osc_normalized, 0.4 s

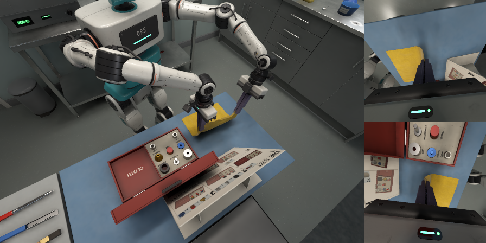R 536 -48 108, 9 -3 -100, -94 32 -9, 2. L 617 157 108, -2 -35 -94, 94 -31 10, 2. Base. Camera 725 -428 783, -34 43 -83, 76 64 2

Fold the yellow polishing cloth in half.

[-0.373, 0.153, -0.178, 0.040, 0.090, -0.034, 1.00, -0.409, 0.159, -0.149, 0.032, 0.091, -0.036, 1.00, 0.000, 0.000, 0.000]
